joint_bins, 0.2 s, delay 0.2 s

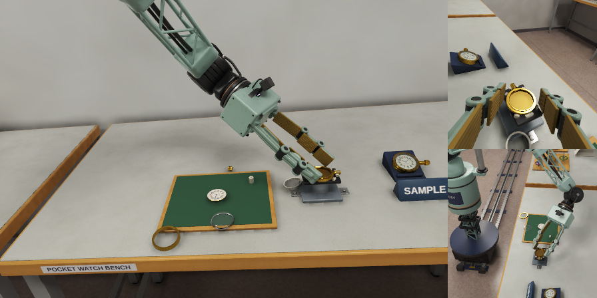R joints -66 63 73 -60 71 -46, 657 725 79, 70 -44 -56, -53 -84 0, 67. Torso joints 156. Camera 515 73 489, -9 87 -48, 99 5 -9

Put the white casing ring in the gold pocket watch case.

127 125 132 125 126 129 106 128
